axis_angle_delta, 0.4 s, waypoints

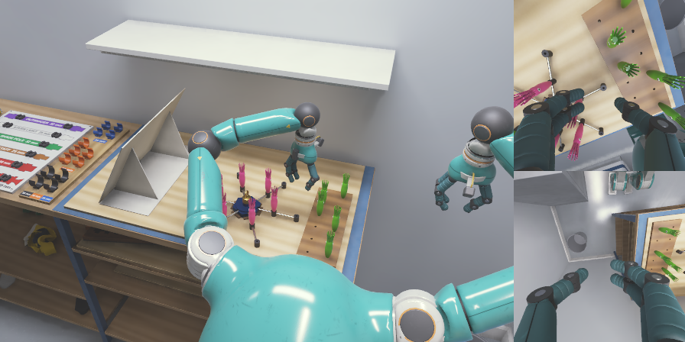R 359 -272 329, 16 1 -99, 0 100 1, 31, tips 0 -25 145, 12 24 147, -12 23 147. L 512 140 157, -1 1 -100, -47 -88 0, 43, tips 0 30 145, 12 -29 146, -12 -29 147. Base. Camera -486 -124 975, 74 30 -60, 38 -92 0

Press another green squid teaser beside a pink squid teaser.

right position: 0.0 0.0 0.0; gripper: 3.1; thumb: 0.0 0.1 0.0; index: 0.0 0.0 0.0; middle: 0.0 0.0 0.0
left position: 1.3 -6.8 -1.8; rotation: -0.29 -0.18 0.94 1.8; gripper: 4.3; thumb: 0.0 0.0 0.0; index: 0.0 0.1 0.0; middle: 0.0 0.0 0.0
base: 0.0 0.0 0.0
